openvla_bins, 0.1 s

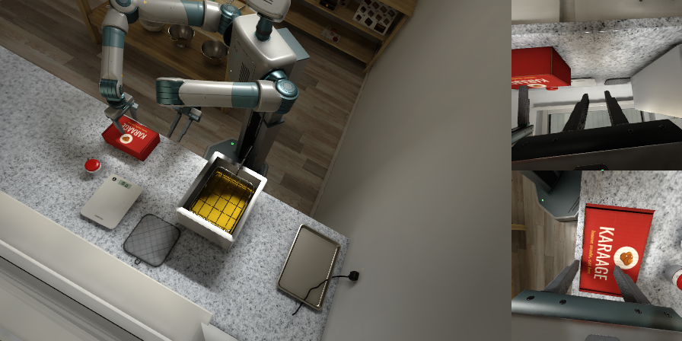R -620 -224 1256, -17 39 91, -45 78 -42, 84. L -387 -158 1223, -45 89 -7, 89 45 5, 38. Base. Camera 1214, 20 -44 -87

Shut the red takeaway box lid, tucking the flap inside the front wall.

126 117 115 128 128 128 167 128 128 127 128 128 128 156 128 128 128
